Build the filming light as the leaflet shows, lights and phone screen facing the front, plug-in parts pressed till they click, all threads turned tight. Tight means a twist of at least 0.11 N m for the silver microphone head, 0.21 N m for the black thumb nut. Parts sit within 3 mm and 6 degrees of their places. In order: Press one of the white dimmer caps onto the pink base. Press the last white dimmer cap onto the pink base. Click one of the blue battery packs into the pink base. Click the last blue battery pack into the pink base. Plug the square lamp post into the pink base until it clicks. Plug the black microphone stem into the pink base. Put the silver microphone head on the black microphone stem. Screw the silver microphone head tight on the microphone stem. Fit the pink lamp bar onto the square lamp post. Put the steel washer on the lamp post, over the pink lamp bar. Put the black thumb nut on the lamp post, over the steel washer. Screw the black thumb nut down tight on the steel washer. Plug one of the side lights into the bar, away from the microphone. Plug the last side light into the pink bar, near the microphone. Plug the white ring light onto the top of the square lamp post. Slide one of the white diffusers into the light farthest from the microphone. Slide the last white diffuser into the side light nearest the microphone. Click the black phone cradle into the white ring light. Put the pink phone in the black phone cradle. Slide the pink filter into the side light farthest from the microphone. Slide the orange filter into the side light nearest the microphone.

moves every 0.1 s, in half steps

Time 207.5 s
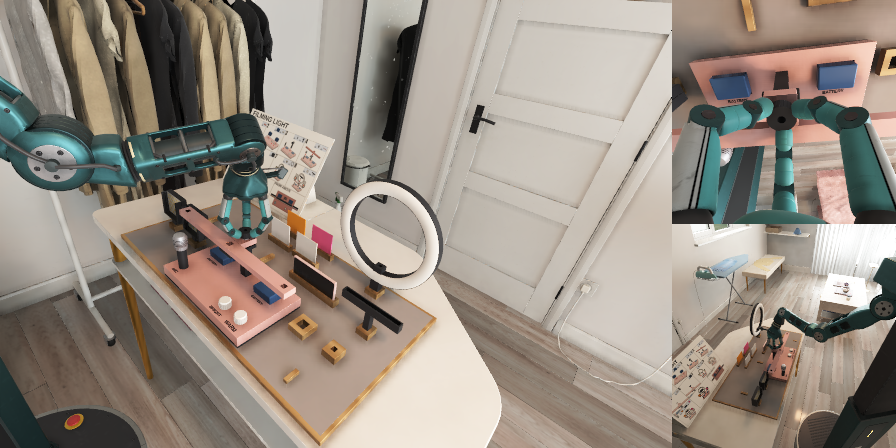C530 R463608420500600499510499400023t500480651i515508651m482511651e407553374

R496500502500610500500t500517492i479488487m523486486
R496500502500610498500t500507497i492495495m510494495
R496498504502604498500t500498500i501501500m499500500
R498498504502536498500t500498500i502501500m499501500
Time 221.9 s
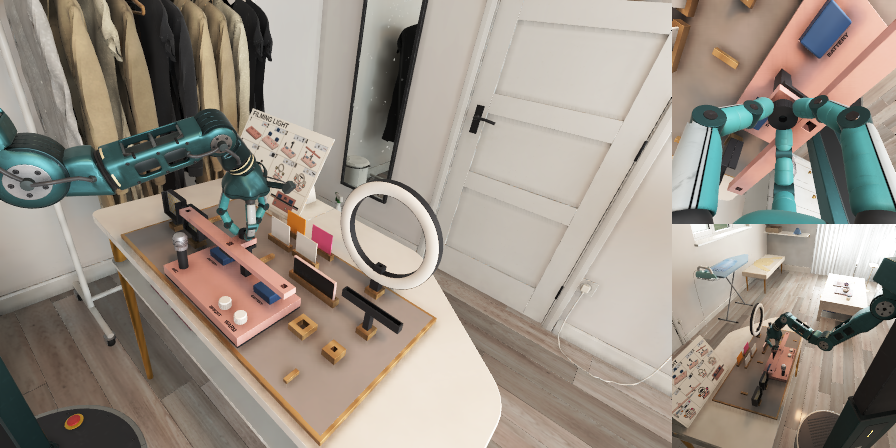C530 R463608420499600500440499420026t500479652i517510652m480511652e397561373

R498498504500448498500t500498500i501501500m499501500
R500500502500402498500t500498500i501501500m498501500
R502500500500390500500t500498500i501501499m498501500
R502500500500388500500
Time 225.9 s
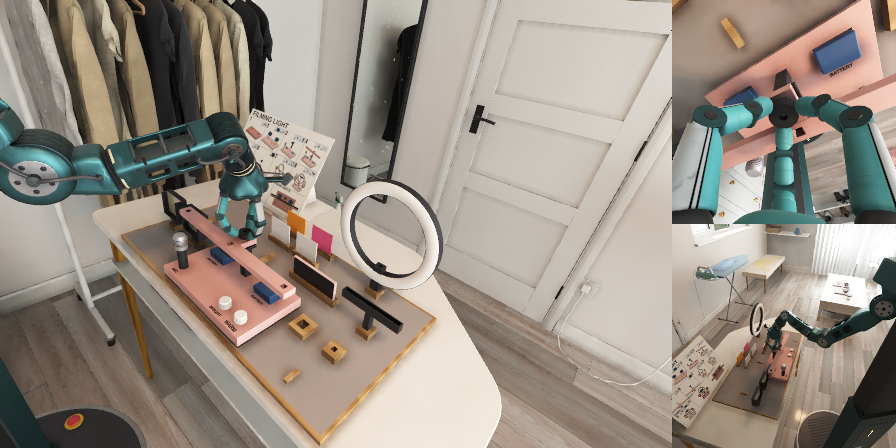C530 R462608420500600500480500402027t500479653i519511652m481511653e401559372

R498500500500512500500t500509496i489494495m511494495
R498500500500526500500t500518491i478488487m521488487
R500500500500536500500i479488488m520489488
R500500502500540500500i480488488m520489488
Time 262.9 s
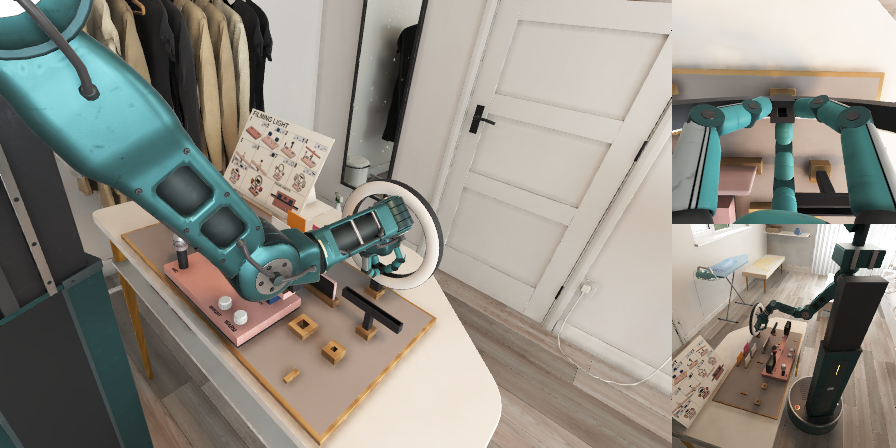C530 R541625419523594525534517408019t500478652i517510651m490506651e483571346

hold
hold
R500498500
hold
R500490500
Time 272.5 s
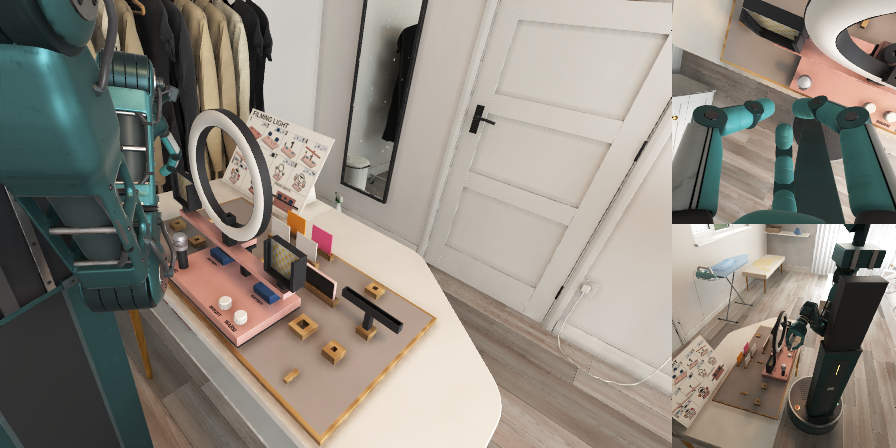C530 R418573417494592538562534429023t500480652i517510652m483510652e442580343

R476420564521476514500
R492416562521482514500
R514414560523488516500
R533418555523496516500
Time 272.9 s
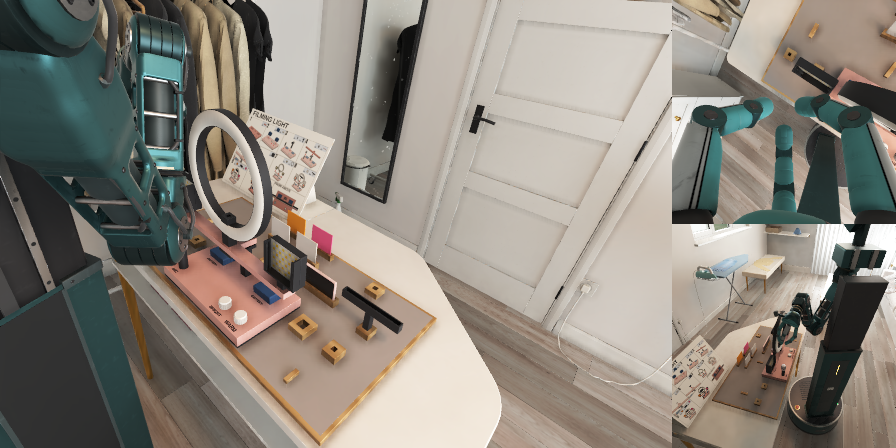C530 R418554431479583551565551444026t500479652i518511653m482510652e443574359

R554426547520506518500
R572434541516512518500
R587450535512518517500
R596468529508524517500
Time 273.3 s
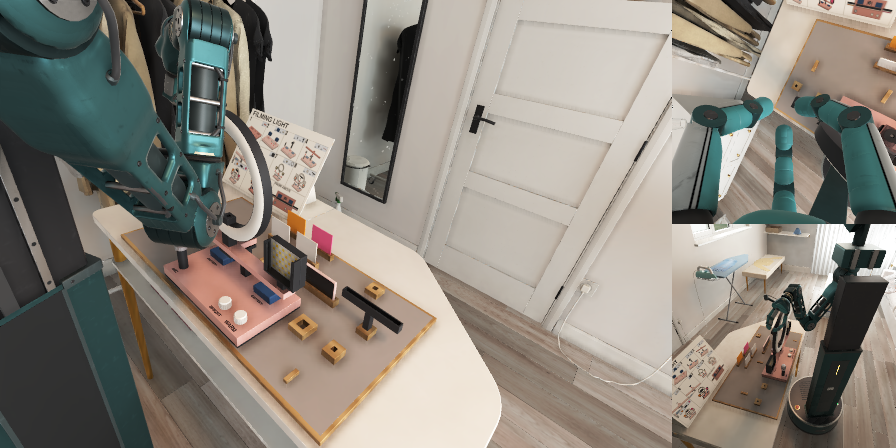C530 R434541440474574562552565444026t500479652i518511653m482510652e453569366

R602488526503526514500
R604506522497526512500
R601526518491524509500
R595542513487520509500
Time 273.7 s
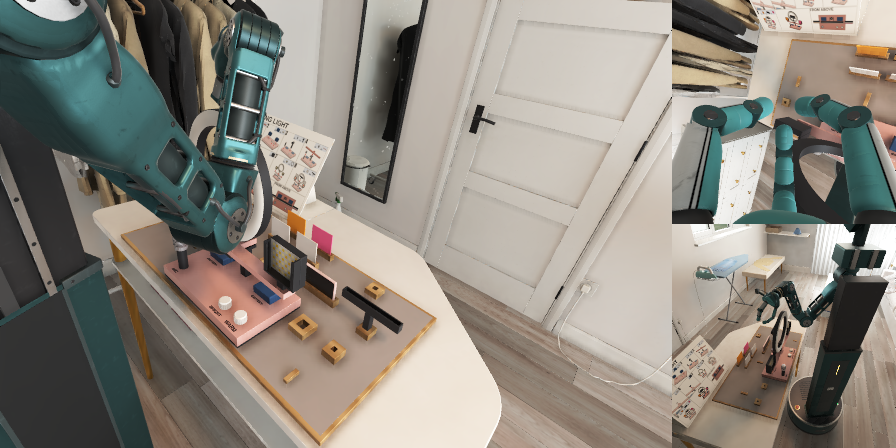C530 R457544445479574564535566434026t500479652i518511653m482510652e463569364

R587558511483516506500
R582570508480514504500
R574580505478510504500
R566584502476506504500
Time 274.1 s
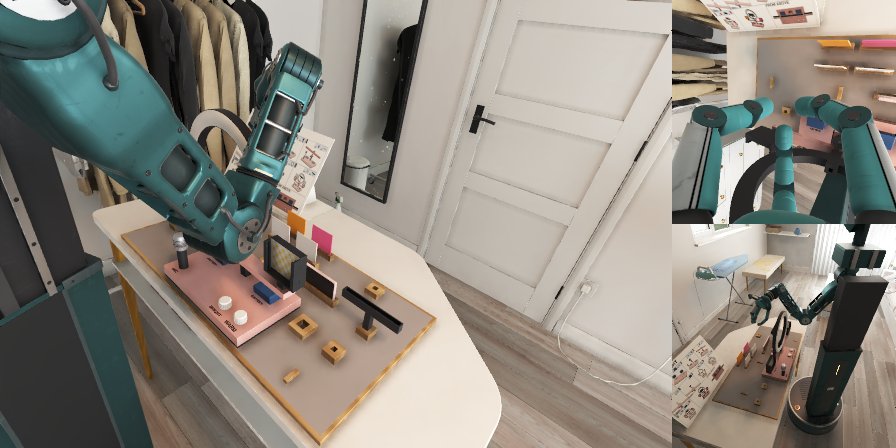C530 R474560446481583553526556421026t500479652i518511653m482510652e469569361

R560588502476504504500
R556590501478502502500
R550594499478500502500
R549596497478500502500
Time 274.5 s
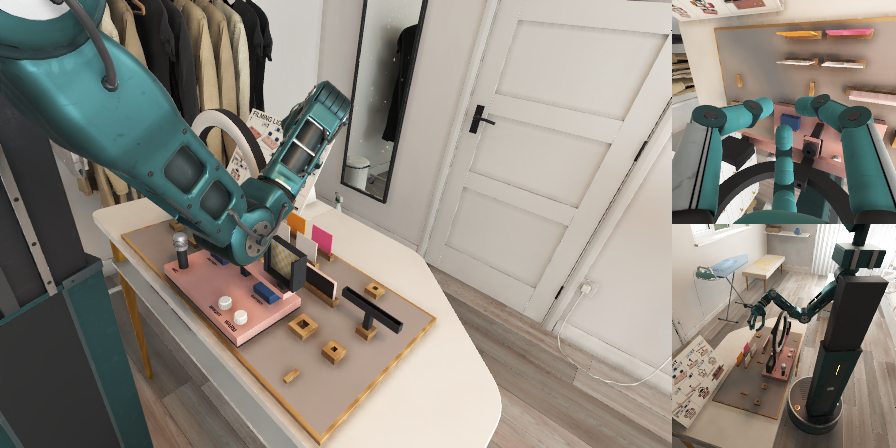C530 R486581446479590537524542412026t500479652i518511653m482510652e473569360

R545598496480498502500
R543598496484498500500
R541598496486498499500
R539598494486496497500
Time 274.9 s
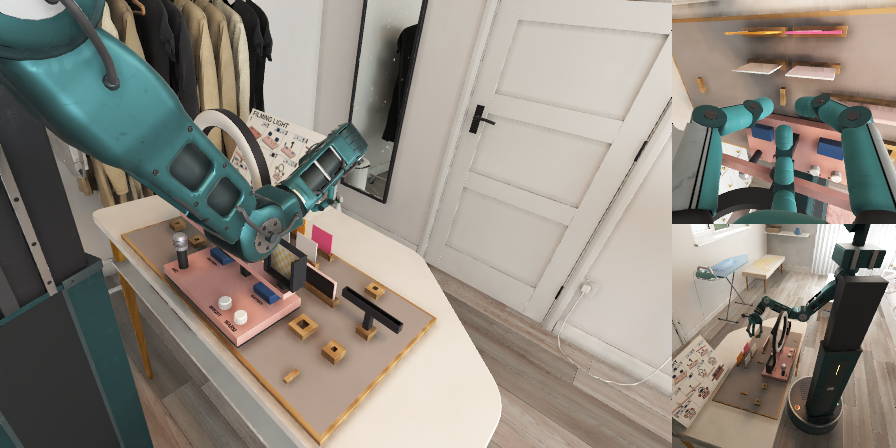C530 R496603444477594525525530408026t500479652i518511653m482510652e476567360

R537594494488496495500
R533586493490498495500
R523564494492498495500
R515538495496500496500
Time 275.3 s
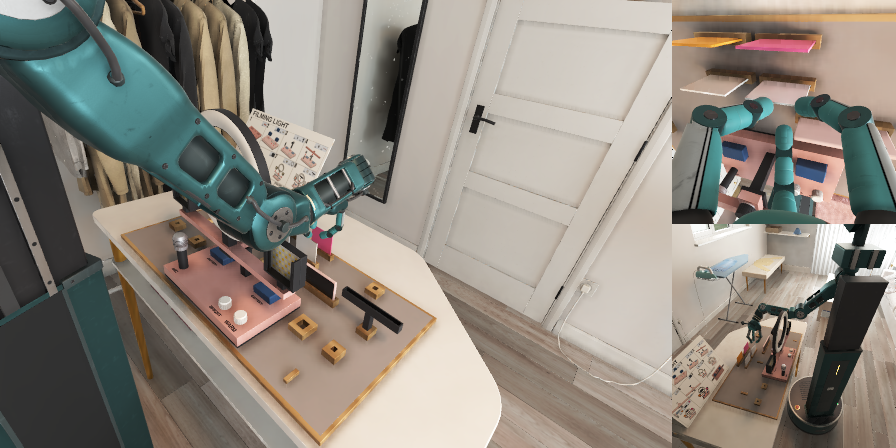C530 R502619443480596517528523407026t500479652i518511653m482510652e480564363

R506518497498500496500
hold
hold
hold
hold
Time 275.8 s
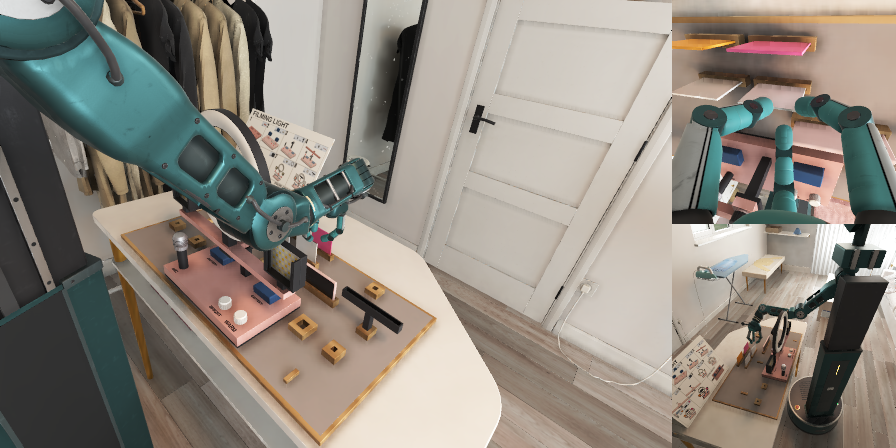C530 R502621443481597517529522407026t500479652i518511653m482510652e480564363

R500506502
R498514502
R496522502
R496528502502502500500t500503500i497498500m502499500
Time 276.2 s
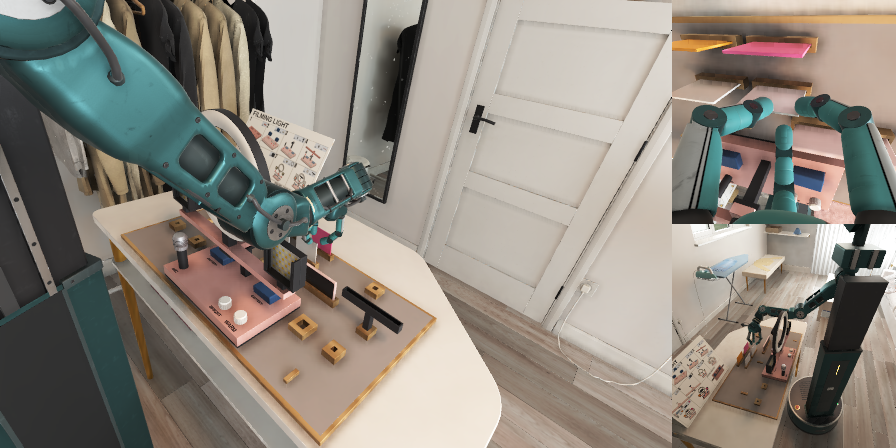C530 R502624443481597517529522407026t500479652i518511653m482510652e480563363

R498524502t500505500i495497500m504498500
R500518500500500500500t500505500
Rt500505500i495497500m504498500
R500502500t500505500i495497500m504498500
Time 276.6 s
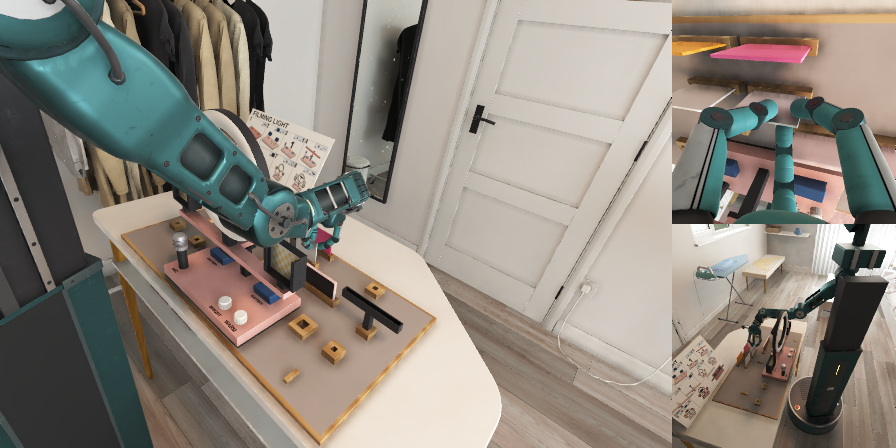C530 R502628443481597517528522407015t500485652i513508653m486508652e480563364

Rt500505500i495497500m504498500
R500500500t500505500i495497500m504498500
Rt500505500i495497500m504497500
Rt500505500i494497499m501500500
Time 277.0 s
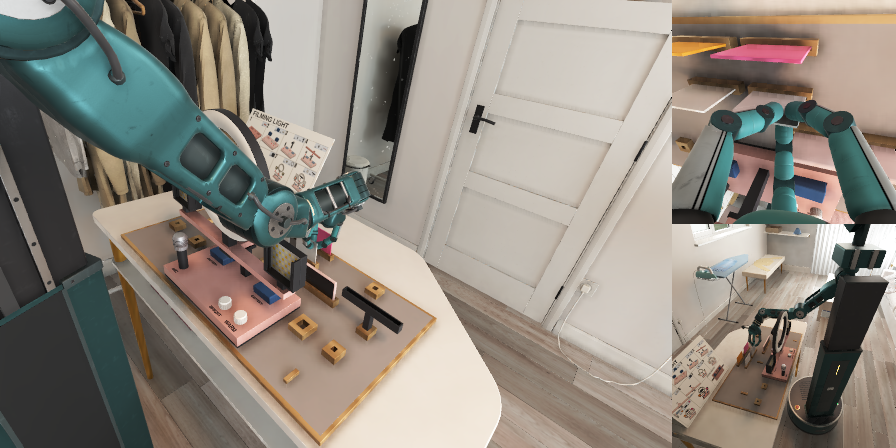C530 R502628443481597518528523407005t500490653i508505653m489506653e480563364

Rt500502499i496498498m504498498
Rt500504497i493496495m508495495
Rt500507495i489494492m512493493
Rt500508495m512493493
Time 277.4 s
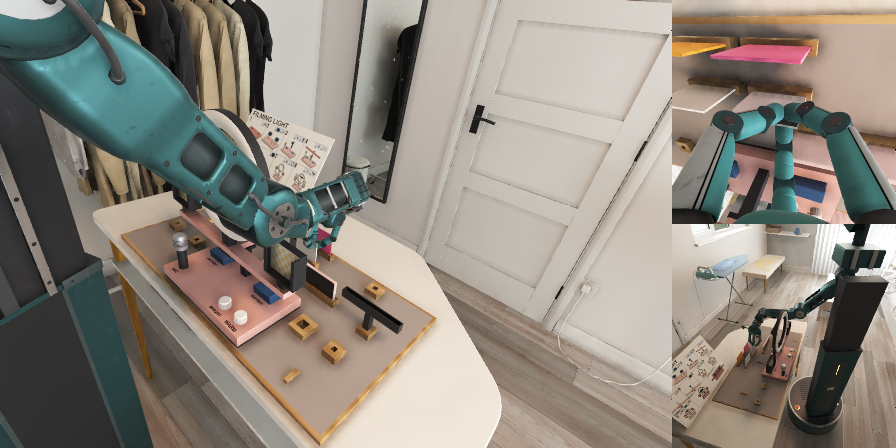C530 R502628443481597518528523407002t500492652i506504652m490506652e480563364

R500498500t500507496
R500486500
R500472500
R504462496
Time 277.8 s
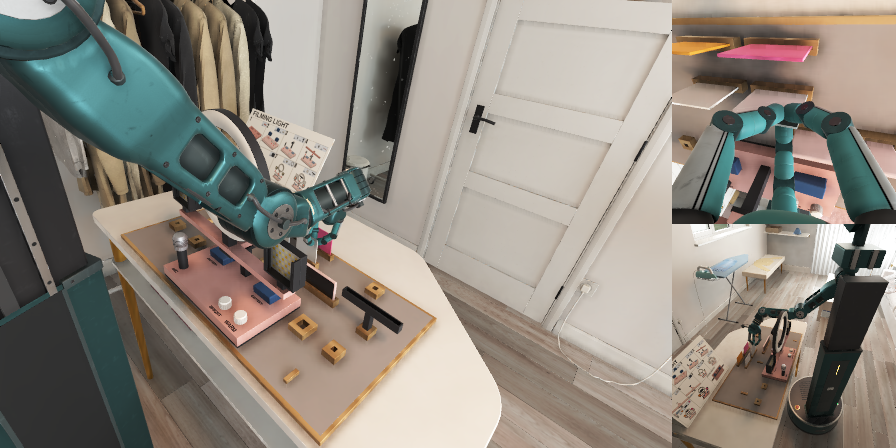C530 R502625443481597518528523407001t500492652i506504652m490506652e480563363

R515452493502502498500
R536442485509506495500
R555436475511508493500
R566434464511510491500
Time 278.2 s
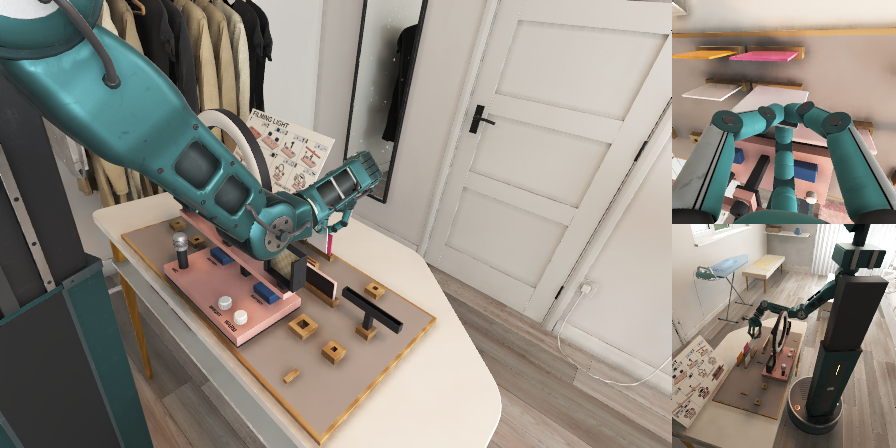C530 R509613440485596523525527407001t500492652i506504652m490506652e481566359

R569436456513510489500
R567438450513510489500
R566438446511512487500
R562440442509514487500
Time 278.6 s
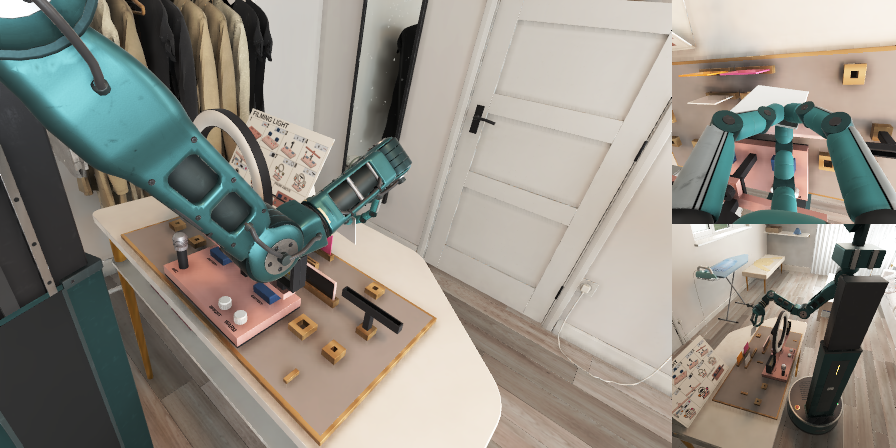C530 R524598430496594534520534408001t500492651i506504652m490506652e484569351

R558442437509512487500
R557444433510512485500
R553444431508514485500
R549446426506514484500
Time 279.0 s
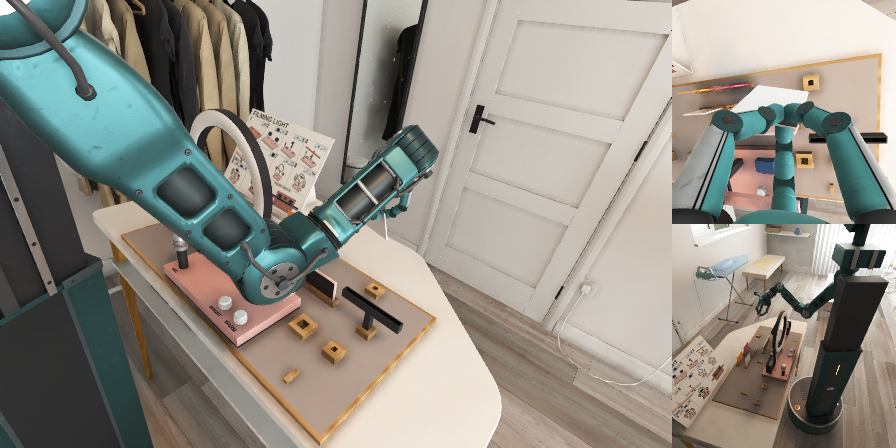C530 R537586416511591540515538409001t500492651i506504652m490506652e486571343

R546448422506514484500
R542450420506516484500
R538450417504516482500
R534452415504518482500
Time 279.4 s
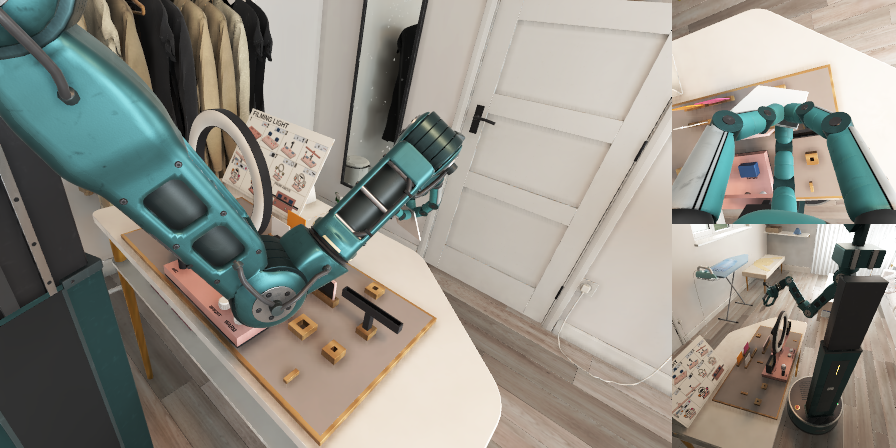C530 R547574398527587542509541409001t500492651i506504652m490506652e487573336

R531452413502518482500
R529454412502518484500
R525456410502520484500
R523458408500520482500
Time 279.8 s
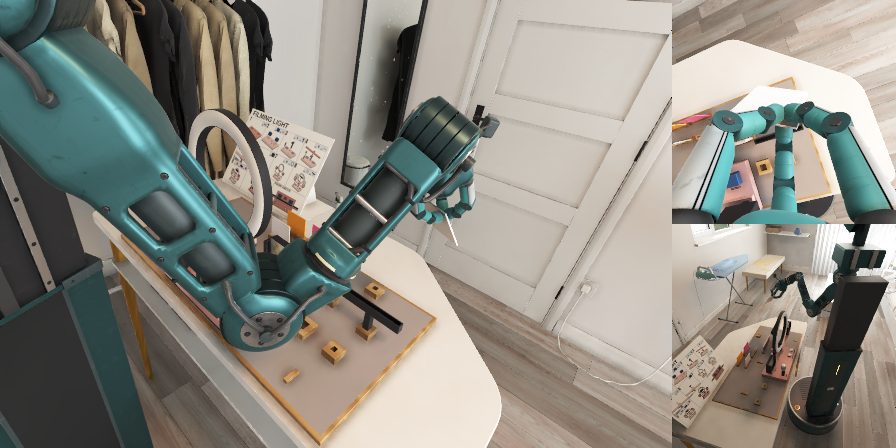C530 R554564378543581539502542409001t500492651i506504652m490506652e487574328

R519458407498520482500
R517458407498522484500
R515462407498524484500
R515464405498524484500
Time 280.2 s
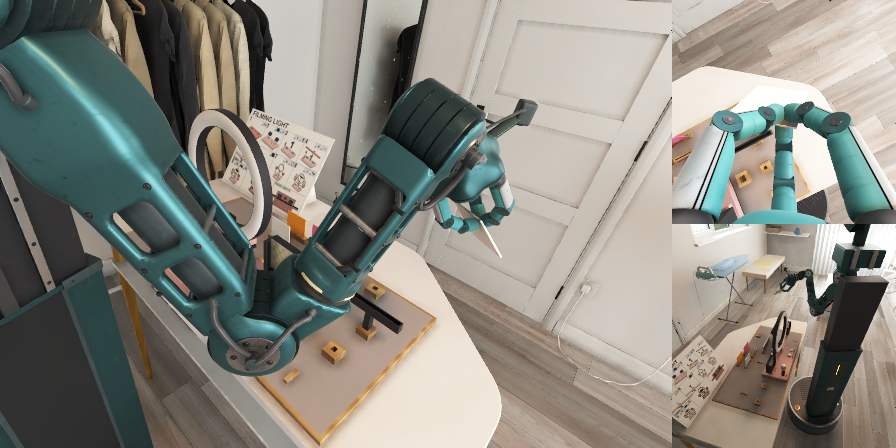C530 R558554357560575529492542409001t500492651i506504652m490506652e487574321

R514464403497524486500
R512464403497526488500
R511466405497526488500
R513470411495524487500
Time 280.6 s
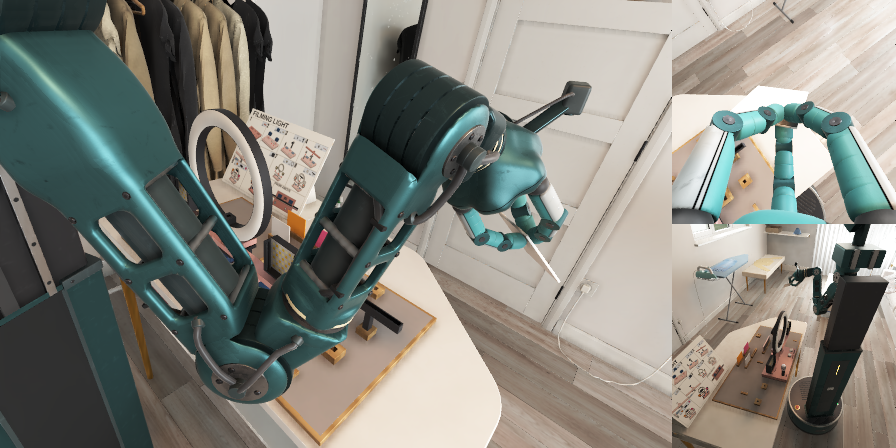C530 R561546335571568516480542411001t500492651i506504652m490506652e488574313

R512474421497522490500
R508480440499518494500
R506488464498512496500
R504496484
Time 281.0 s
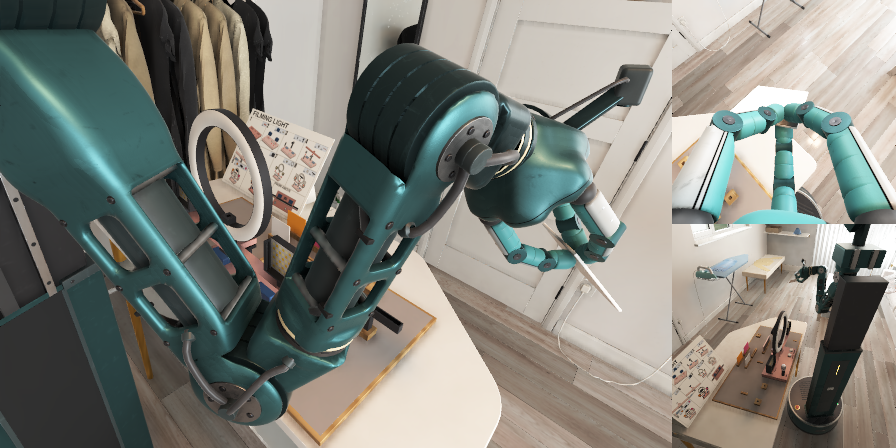C530 R563542322576564505471542414001t500492651i506504652m490506652e489573309

hold
R500500500
hold
R500498500
R500490500e500490500
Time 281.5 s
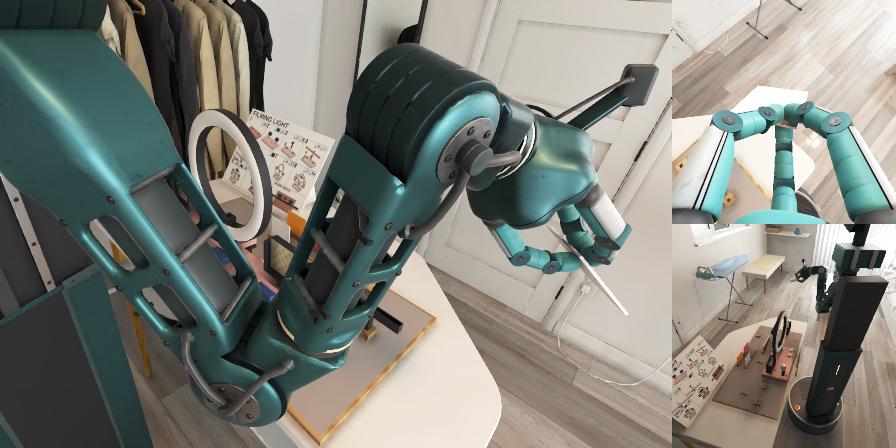C530 R563542321577564505470542414001t500492651i506504652m490506652e489573308

R500474500e500474500
R500460500e500462500
R498458500e498458500
R498466500e496464502
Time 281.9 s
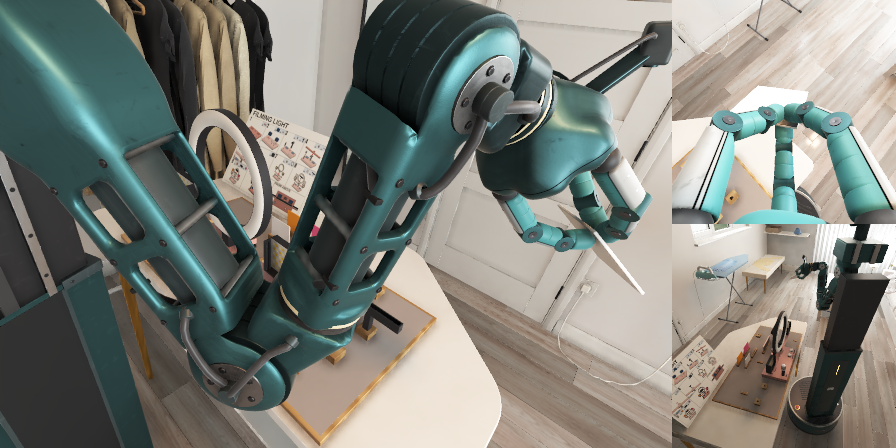C530 R563534321577564505470542414001t500492651i506504652m490506652e489566308

R500482500e496480502
hold
hold
hold
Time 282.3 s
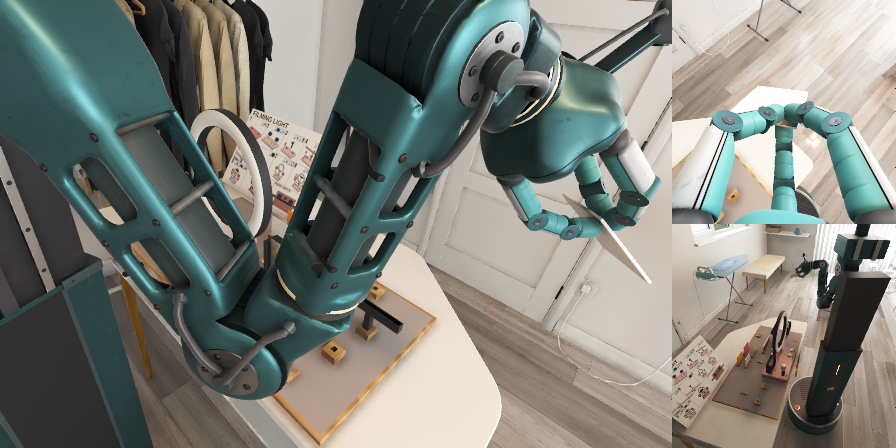C530 R563532321577564505470542414001t500492651i506504652m490506652e489563308

hold
hold
B499500502
B498500506
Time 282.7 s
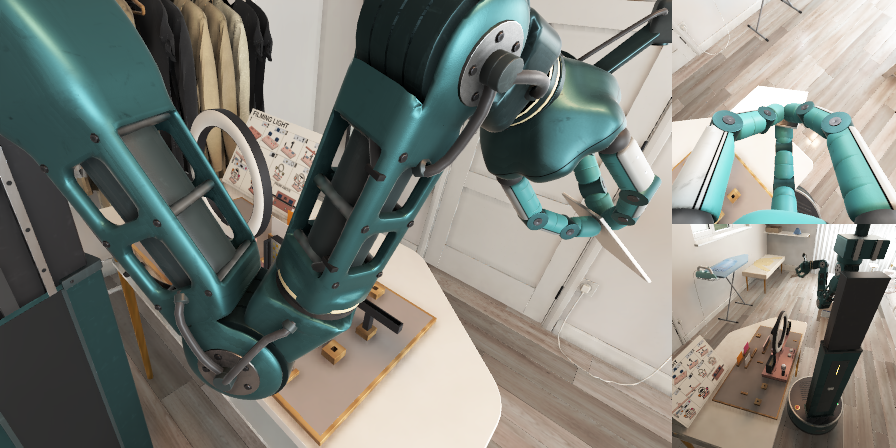C530 R563532321577564505471542414001t500492651i506504652m490506652e489563309

B496500513
B494500520
R498498504 B492500527
R498498504 B490500532
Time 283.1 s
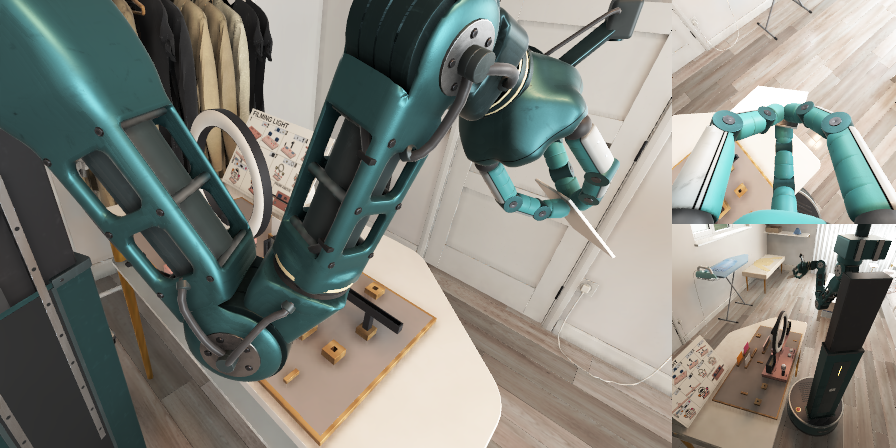C530 R560532332576564510476542412001t500492651i506504652m490506652e487563313

B487500538
B485499544
B484499550
R498498502 B483499554
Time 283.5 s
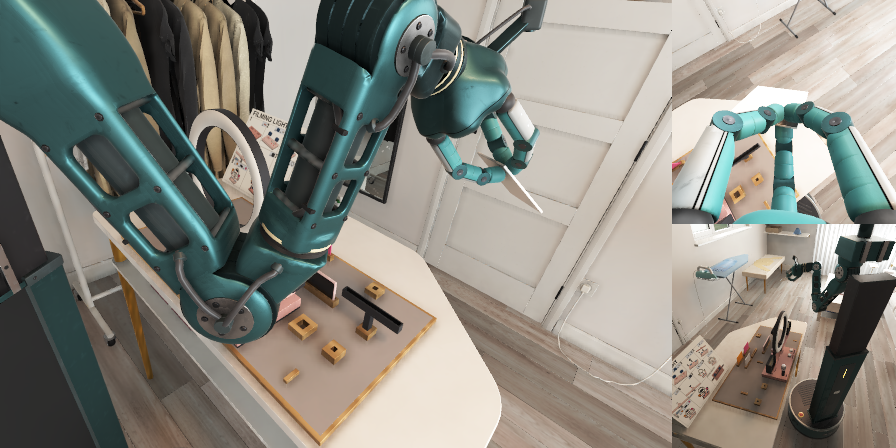C530 R552532352574564520489542410001t500492651i506504652m490506652e483563323

B481499559
B479499564
B478499568
B477498572
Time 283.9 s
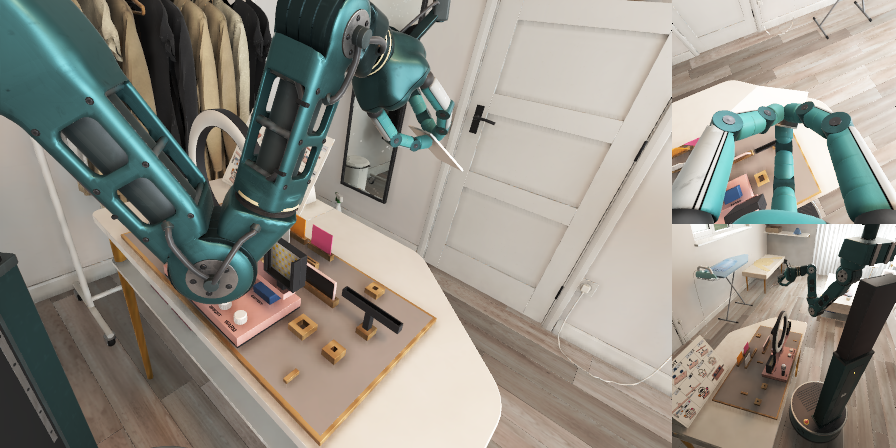C530 R535532378568564535507542409001t500492651i506504652m490506652e473563335

R498500500 B476498575
B475498576
B474498578
B474498581
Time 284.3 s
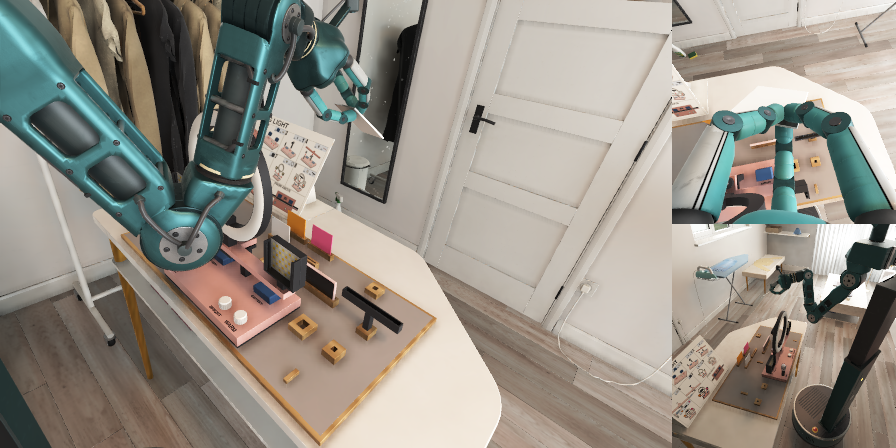C530 R508532405558564550528542414001t500492651i506504652m490506652e459563348

B473498583
B473498583
B473498584
B473497584
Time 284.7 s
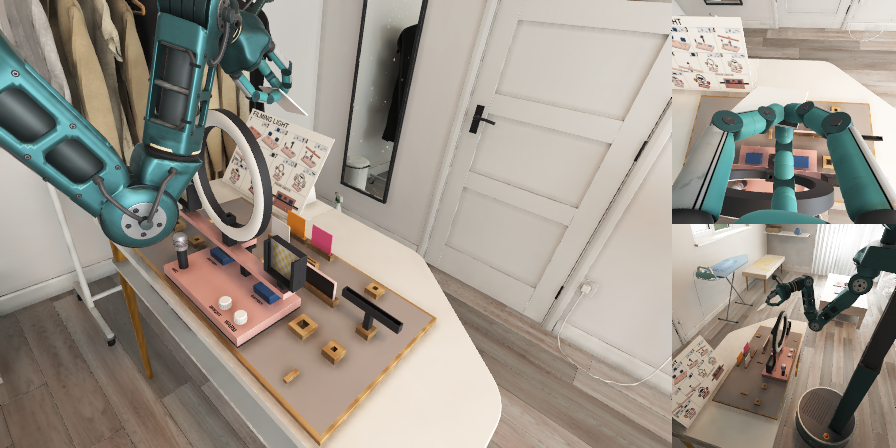C530 R473532426544564563550542424001t500492651i506504652m490506652e440563358

B473497583
B474498579
B474498578
B475498578
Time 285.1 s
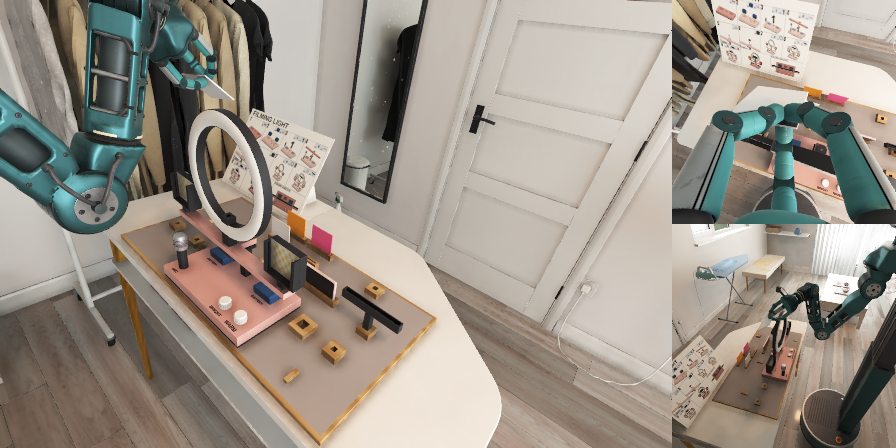C530 R436532436527564572567542438001t500492651i506504652m490506652e420563362

B476498576
B476498572
B477498568
B479498564
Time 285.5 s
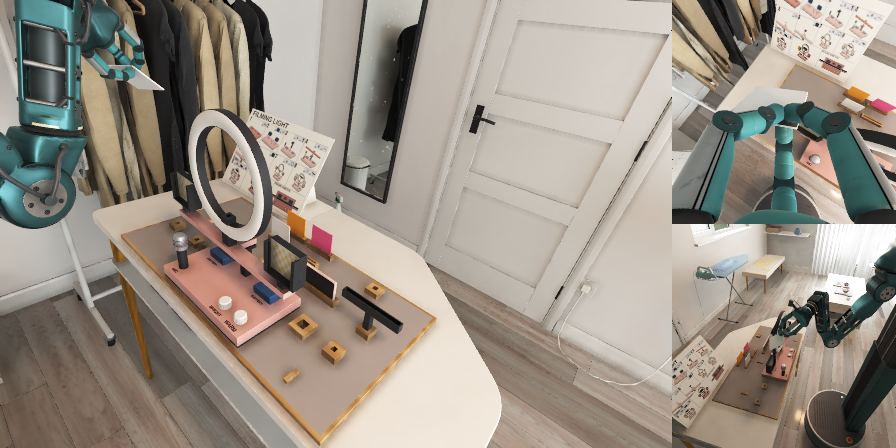C530 R401532437510564576579542455001t500492651i506504652m490506652e402563362

B481498560
B482498555
B484498550
R502500500 B486498544
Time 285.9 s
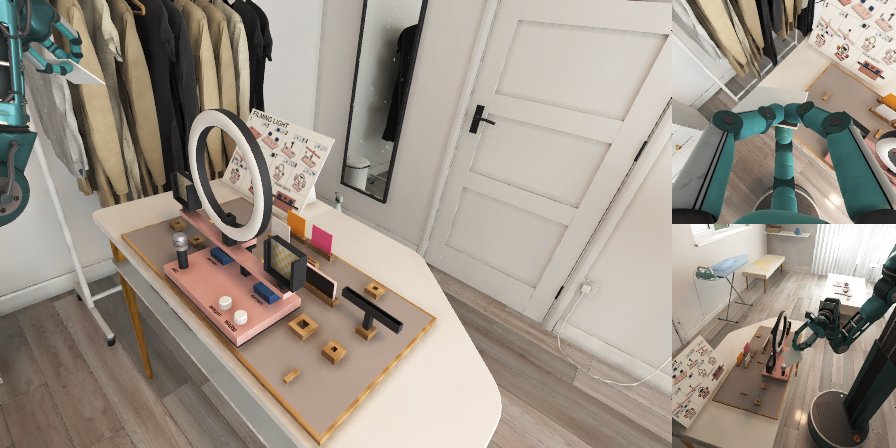C530 R375532433497564577585542468001t500492651i506504652m490506652e388563359

B487499539
B489499534
B491499528
R502500500 B493499522
